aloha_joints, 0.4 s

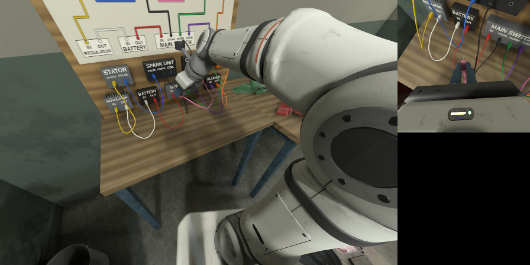R joints -12 -6 106 30 53 -53, 501 189 994, 38 50 -78, 80 -61 1, 11. Torso joints 221. Base. Camera 5 144 1255, 71 -5 -70, -7 -100 0
[-0.217, -0.112, 1.852, 0.531, 0.918, -0.928, 0.10, 0.221, 0.000, 0.000, 0.000]

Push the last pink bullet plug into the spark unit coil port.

[-0.283, -0.014, 1.712, 0.282, 0.805, -0.459, 0.00, 0.221, 0.000, 0.000, 0.000]
